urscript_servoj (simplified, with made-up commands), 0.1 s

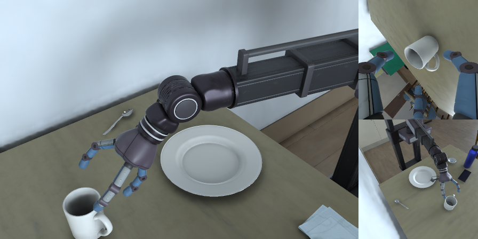R joints 17 114 134 0 -47 -127, 871 -247 129, 66 -20 -73, -19 89 -42, 114, tips 0 -64 147, 57 33 147, -57 33 147. Torso joints 588. Camera 1044 254 702, -47 -63 -62, -80 60 -1
servoj([0.2921, 0.114, 0.134, -0.0039, -0.8148, -2.2164])
rq_move(50)
set_thumb([0.000, -0.064, 0.147])
set_index([0.057, 0.033, 0.147])
set_middle([-0.057, 0.033, 0.147])
set_torso([0.588])

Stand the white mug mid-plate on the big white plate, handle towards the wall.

servoj([0.2946, 0.137, 0.157, 0.0010, -0.8988, -2.2197])
rq_move(62)
set_thumb([0.000, -0.060, 0.147])
set_index([0.054, 0.031, 0.147])
set_middle([-0.054, 0.031, 0.147])
